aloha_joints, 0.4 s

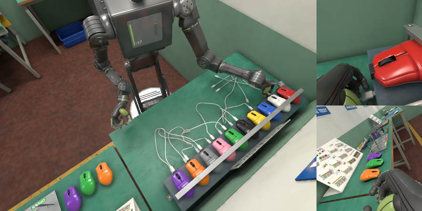R joints -25 12 -14 128 -55 -55 141, 408 -259 105, 92 16 -35, 17 -99 -1, 10, tips 17 29 107, 18 65 108, 6 43 74, -10 40 66, -22 39 59. L joints 27 18 25 69 -33 -73 96, 501 607 30, 43 20 -88, 41 -91 0, 11, tips 16 -28 107, 17 -66 109, 7 -44 65, -10 -42 58, -22 -41 53. Torso joints 457. Base. Camera 754 -159 855, -47 13 -87, 35 93 -5
[0.477, 0.312, 0.428, 1.208, -0.577, -1.283, 1.677, 0.12, 0.016, -0.028, 0.107, 0.017, -0.066, 0.109, 0.007, -0.044, 0.065, -0.010, -0.042, 0.058, -0.022, -0.041, 0.053, -0.428, 0.213, -0.243, 2.233, -0.963, -0.952, 2.453, 0.10, 0.017, 0.029, 0.107, 0.018, 0.065, 0.108, 0.006, 0.043, 0.074, -0.010, 0.040, 0.066, -0.022, 0.039, 0.059, 0.457, 0.000, 0.000, 0.000]

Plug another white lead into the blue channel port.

[0.430, 0.312, 0.441, 1.270, -0.530, -1.271, 1.618, 0.14, 0.017, -0.027, 0.106, 0.017, -0.067, 0.108, 0.006, -0.044, 0.073, -0.010, -0.041, 0.064, -0.021, -0.039, 0.057, -0.429, 0.213, -0.243, 2.233, -0.964, -0.952, 2.453, 0.11, 0.017, 0.029, 0.106, 0.018, 0.064, 0.108, 0.006, 0.043, 0.074, -0.010, 0.040, 0.066, -0.021, 0.039, 0.059, 0.457, 0.000, 0.000, 0.000]
